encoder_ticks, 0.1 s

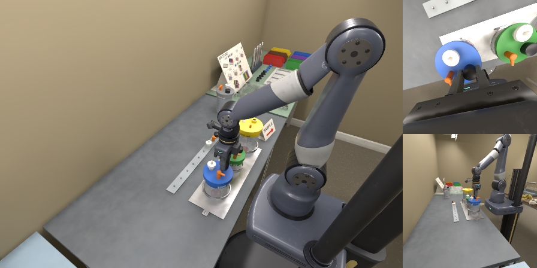R joints -7 8 122 0 51 6, 315 33 1040, -1 0 -100, 1 -100 0, 29. Torso joints 582. Base. Camera 114 561 1636, 39 -67 -63, -86 -52 2
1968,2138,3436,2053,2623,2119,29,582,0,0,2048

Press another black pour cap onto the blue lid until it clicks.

1966,2149,3441,2053,2607,2120,19,582,0,0,2048
